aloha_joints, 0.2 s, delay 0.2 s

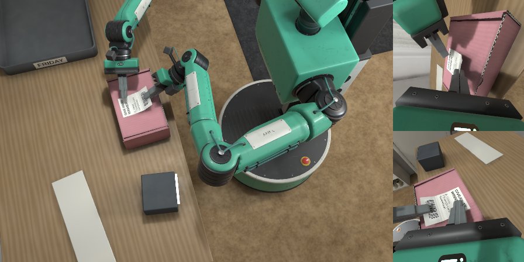R joints 85 36 -77 93 -75 54 -24, 664 -23 118, 18 74 -65, 97 -24 0, 0. L joints 104 18 -100 119 -134 93 16, 585 2 114, 81 5 -59, -58 -4 -81, 0. Torso joints 456. Base. Camera 589 653 1310, -10 -37 -92, -97 26 0
[1.813, 0.314, -1.743, 2.069, -2.334, 1.625, 0.287, 0.00, 1.488, 0.630, -1.351, 1.630, -1.309, 0.934, -0.427, 0.00, 0.456, 0.000, 0.000, 0.000]

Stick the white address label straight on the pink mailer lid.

[1.798, 0.310, -1.755, 2.078, -2.352, 1.629, 0.304, 0.00, 1.462, 0.600, -1.371, 1.628, -1.350, 0.896, -0.408, 0.00, 0.456, 0.000, 0.000, 0.000]
